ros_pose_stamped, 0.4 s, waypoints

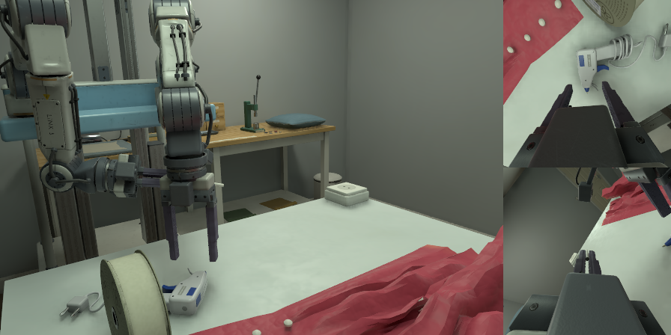R 659 48 1044, 42 89 -14, 44 -34 -83, 5. L 807 -6 956, 0 0 -100, -65 -76 0, 58. Camera 1362 -214 1242, -83 50 -23, 52 85 -4
right_pose: {position: {x: 0.6587, y: 0.0482, z: 1.0439}, orientation: {x: -0.754, y: -0.051, z: -0.321, w: 0.571}}
right_gripper: {position: 0.0054}
left_pose: {position: {x: 0.8071, y: -0.0055, z: 0.9561}, orientation: {x: -0.937, y: 0.349, z: 0.001, w: 0.000}}
left_gripper: {position: 0.0580}

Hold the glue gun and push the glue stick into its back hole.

right_pose: {position: {x: 0.6586, y: 0.0491, z: 1.0435}, orientation: {x: -0.753, y: -0.052, z: -0.321, w: 0.572}}
right_gripper: {position: 0.0000}
left_pose: {position: {x: 0.8072, y: -0.0056, z: 0.9448}, orientation: {x: -0.937, y: 0.349, z: 0.001, w: 0.000}}
